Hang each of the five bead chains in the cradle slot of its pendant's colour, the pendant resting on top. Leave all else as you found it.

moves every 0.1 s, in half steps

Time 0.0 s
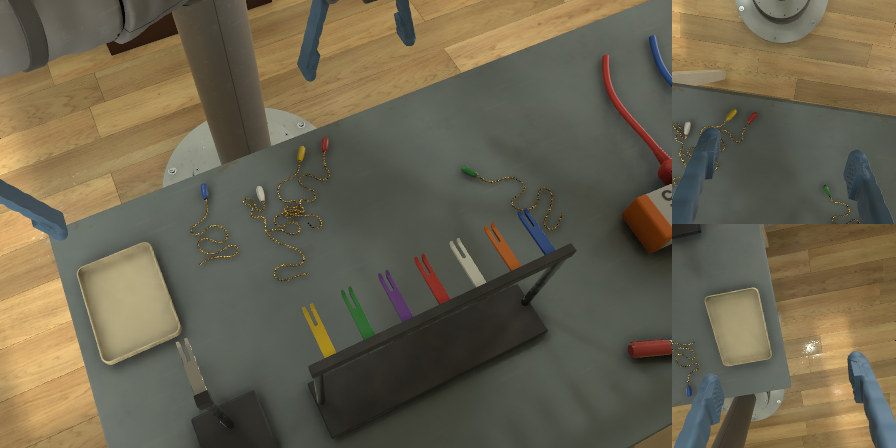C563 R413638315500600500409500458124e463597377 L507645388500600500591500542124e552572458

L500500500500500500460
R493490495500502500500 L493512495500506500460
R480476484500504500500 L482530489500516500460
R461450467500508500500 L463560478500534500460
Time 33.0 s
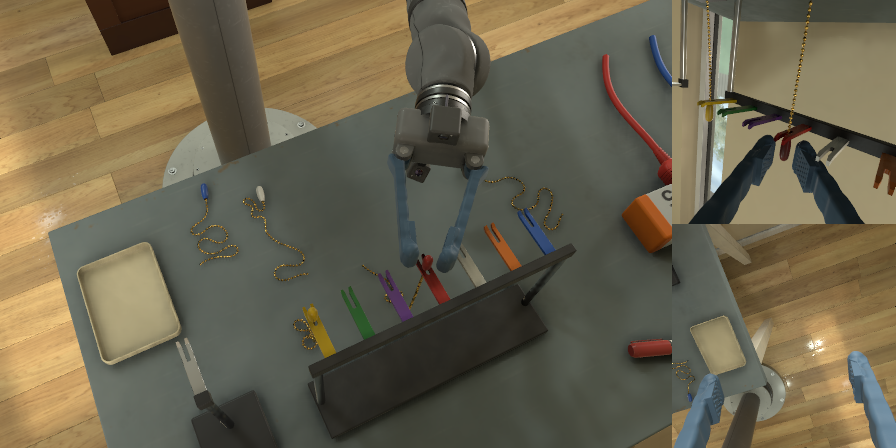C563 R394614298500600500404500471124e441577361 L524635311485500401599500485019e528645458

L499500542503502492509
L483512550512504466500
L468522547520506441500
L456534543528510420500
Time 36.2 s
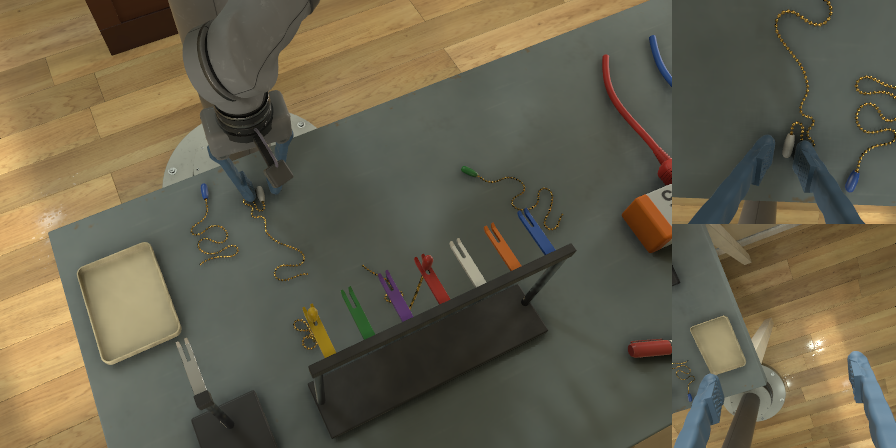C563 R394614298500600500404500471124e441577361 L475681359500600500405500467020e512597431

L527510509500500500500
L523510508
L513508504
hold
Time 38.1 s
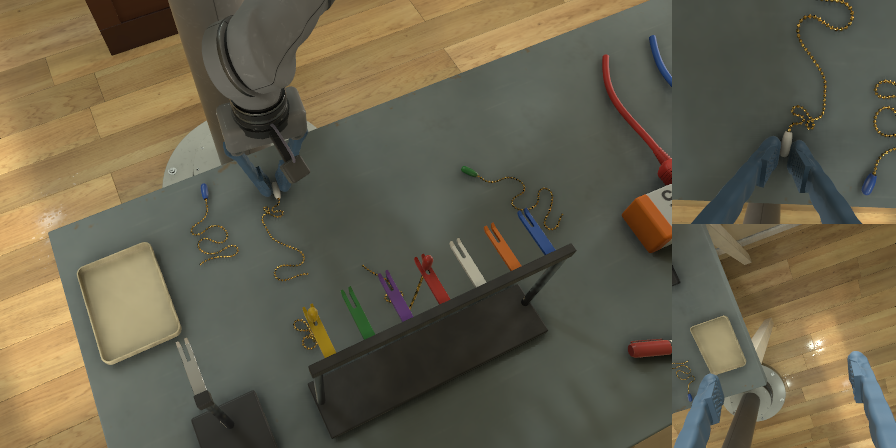C563 R394614298500600500404500471124e441577361 L479679360500600499406500467009e517596433

L524386480472448509500e582450532
R500500500 L533366471460428518500e604454546
L538358466455418525500e604464554
L541356464454416533500
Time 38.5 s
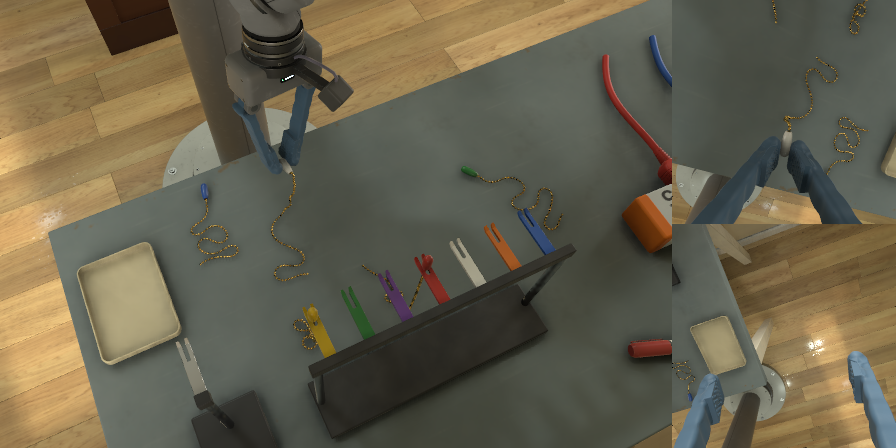C563 R394614298500600500404500471124e441577361 L484657356496597477425482436009e533587440

L545358463455416539500
L551364460458420546500
L559372453457422552500
L570384447458426558500
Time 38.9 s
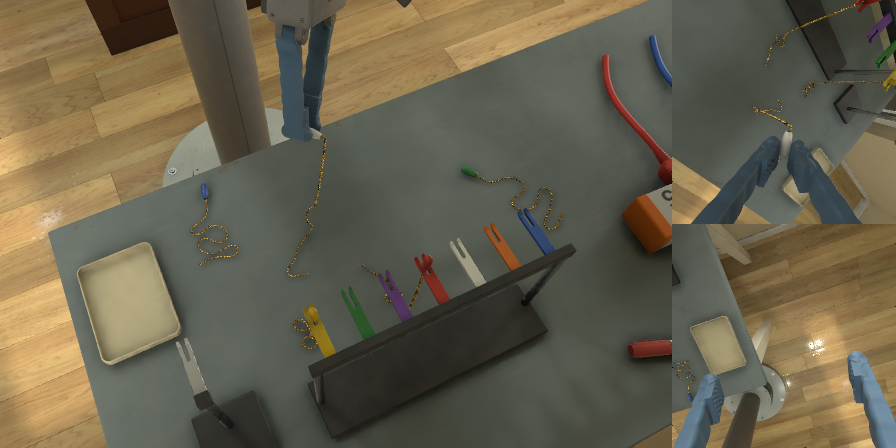C563 R394614298500600500404500471124e441577361 L492633349491585448472448419009e547586450

L579394442459430562500
L590404436460436568500
L595414431459440572500
L604426426460446578500
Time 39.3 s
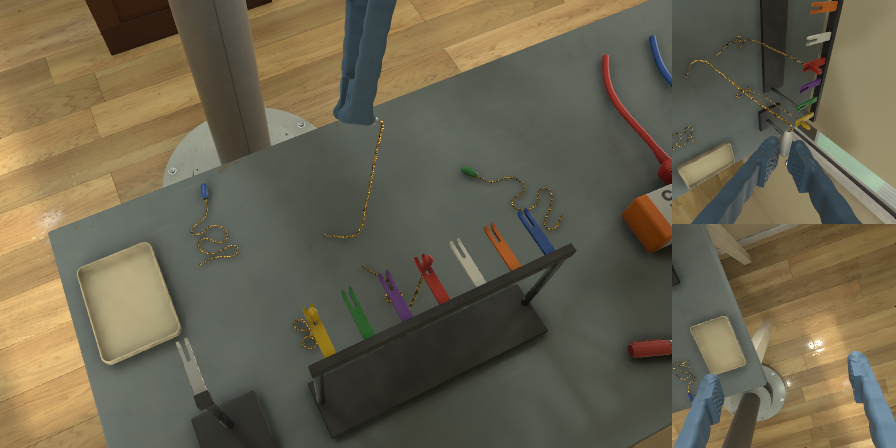C563 R394614298500600500404500471124e441577361 L507614339487564425529430435009e555597458

L606440427462450581500
L598470434461456585500
L583504443461462589500
L558552459462470591500
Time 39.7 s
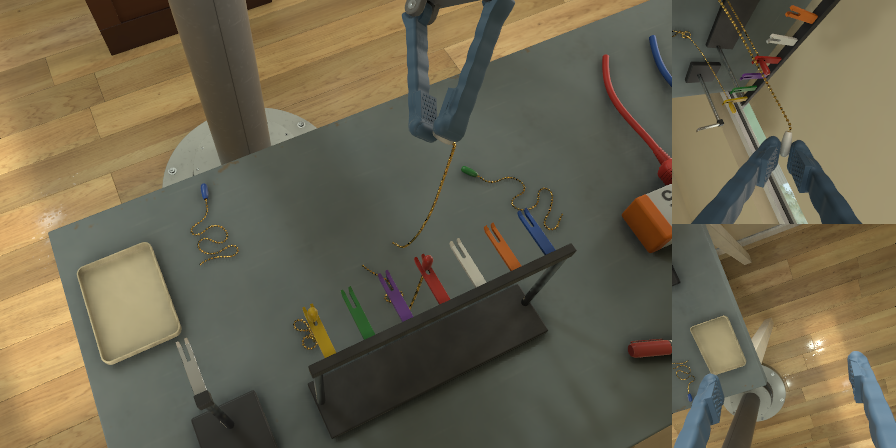C563 R394614298500600500404500471124e441577361 L524606327484537408576446465009e552617461

L535590471462476591500e419682533
L519616485465482587500e406670539
L509618493469488578500e408640539
L505600497478492555500e432592529
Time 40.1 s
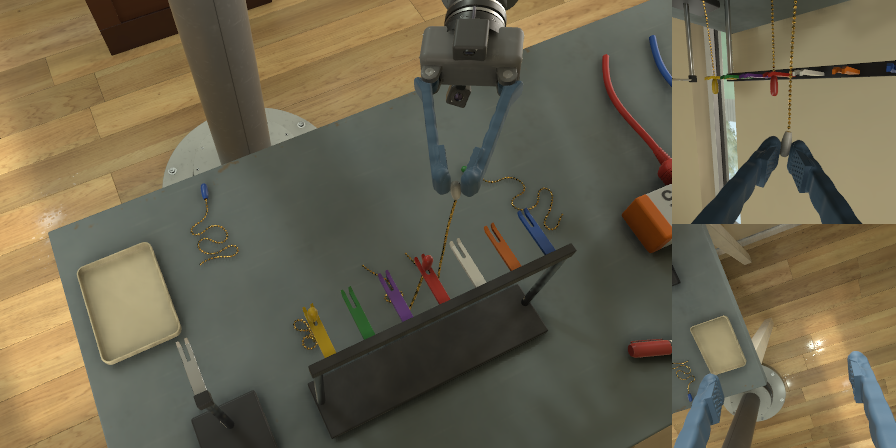C563 R394614298500600500404500471124e441577361 L529623324483508402598488482009e539645466

L502576498487494530500
L500542498
L500522500
hold
